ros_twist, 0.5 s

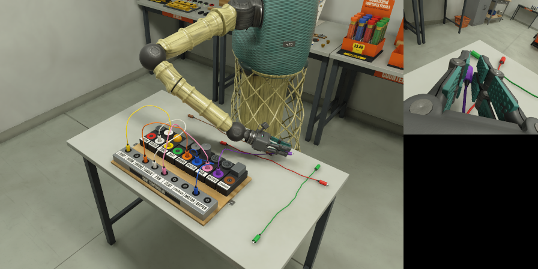R 620 -101 75, 25 92 -31, 97 -26 0, 14. Base. Camera 1741 -566 1034, -80 7 -60, 9 100 -1

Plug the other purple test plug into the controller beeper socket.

twist: {linear: {x: 0.001, y: -0.005, z: 0.071}, angular: {x: -0.09, y: 0.02, z: -0.11}}
gripper: {position: 0.000}
cmd_vel: {linear: {x: 0.000, y: 0.000}, angular: {z: 0.000}}
